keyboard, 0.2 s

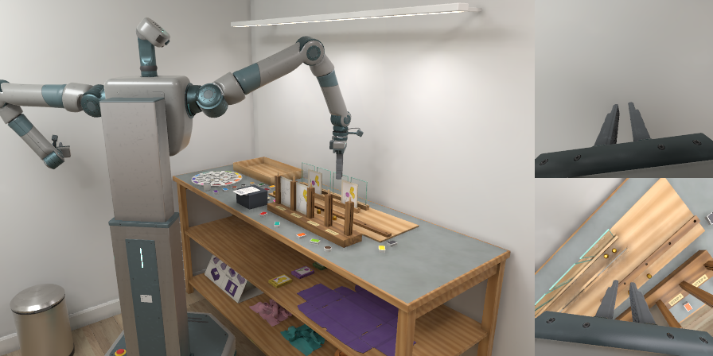R 312 590 1927, 0 100 0, -26 0 -96, 26. L -1056 480 2169, -36 -4 93, 93 1 36, 22. Base. Camera 774, -1 30 96, 100 2 0

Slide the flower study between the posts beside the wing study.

R> d11 f1 w5 e8
